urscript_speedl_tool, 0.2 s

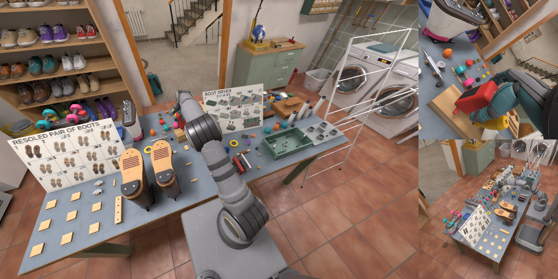R -170 545 640, 6 100 6, -55 -2 83, 66, tips 13 0 104, 17 78 105, 3 79 105. Base. Head -22 50. Camera 741, 0 77 64, 100 0 0

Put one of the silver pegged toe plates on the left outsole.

speedl(in_tool([-0.002, 0.003, -0.003, 0.00, 0.00, 0.00]), a=5)
rq_move(45)
set_thumb([0.000, 0.000, 0.000])
set_index([0.000, 0.000, 0.000])
set_middle([0.000, 0.000, 0.000])
set_base([0.000, 0.000, 0.00])
set_head([0.00, 0.00])
